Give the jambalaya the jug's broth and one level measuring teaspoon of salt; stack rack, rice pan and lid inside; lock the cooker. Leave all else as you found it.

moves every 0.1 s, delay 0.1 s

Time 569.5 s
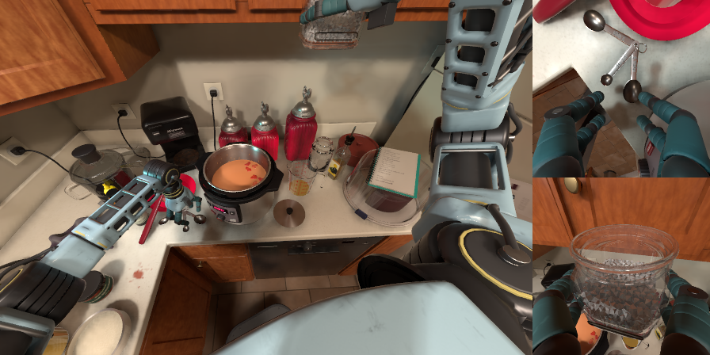C550 R531511356476533591597500525106t519438631i519560632m481557633r481442631e590552314 L429648332500600499546501589044t519530631i519470631m481470631r481530631e407586258 E475549

hold
hold
L500505498501501500500
Rt500516504i500447497m500450496r500551498 L501512499501502500500
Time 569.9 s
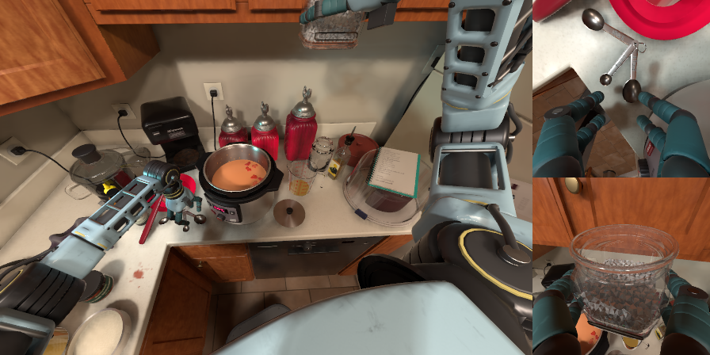C550 R531511356476533591597500525106t519438631i519560632m481557633r481442631e591552314 L429648332500600500546500589044t519530631i519470631m481470631r481530631e407587258 E475549

L503522502
L505530505
L505533506
L505530505
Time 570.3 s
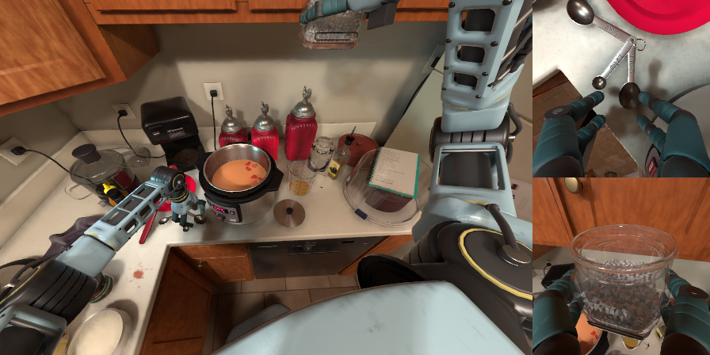C550 R531511356476533591597500525106t518438631i519560632m481557633r481442631e591552314 L430658334500600500548500588044t519530631i519470631m481470631r481530631e413589260 E475549

L502522502
L501513500
L500506498
hold
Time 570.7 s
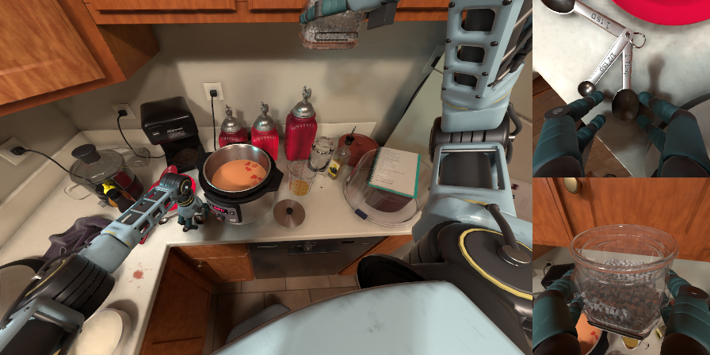C550 R531511356476533591597500525106t518438631i519560632m481557633r481442631e590552314 L431664335500600500548500588044t519530631i519470631m481470631r481530631e417590261 E475549

hold
hold
hold
L499499498500501500500t500489500i500512500m500512500r500488500
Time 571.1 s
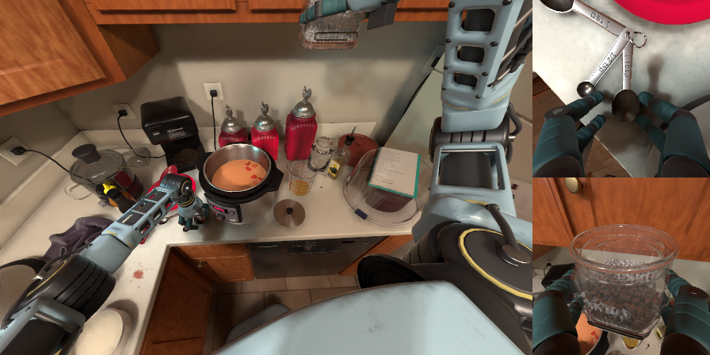C550 R531511356476533591597500525106t518438631i519560632m481557633r481442631e591552314 L431665335500600500548500588044t519530631i519470631m481470631r481530631e417590261 E475549

hold
Lt500488500i500512500m500512500r500488500
Lt500489500i500512500m500512500r500488500
Lt500498500i500504499m500504499r500496499
